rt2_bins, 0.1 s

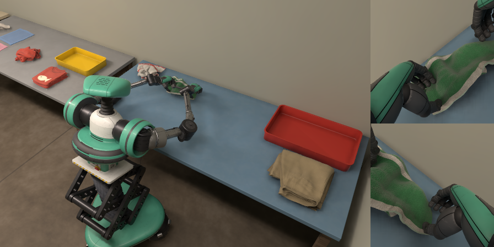R 780 -99 25, 31 8 -95, 94 9 32, 35, tips 15 22 125, 21 72 125, 4 72 125, -12 73 122, -28 75 109. L 762 79 26, 32 -9 -94, -94 12 -33, 36, tips 15 -21 124, 21 -72 125, 4 -73 126, -13 -73 122, -28 -75 109. Base. Camera -620 -976 1296, 60 41 -68, 54 -84 -3

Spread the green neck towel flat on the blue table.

0 128 128 128 128 140 128 147 128 128 128 128 128 128 128 128 128 128 128 128 128 128 128 128 128 127 130 138 128 159 128 128 128 128 128 128 128 129 127 128 128 128 128 128 128 128 128 128
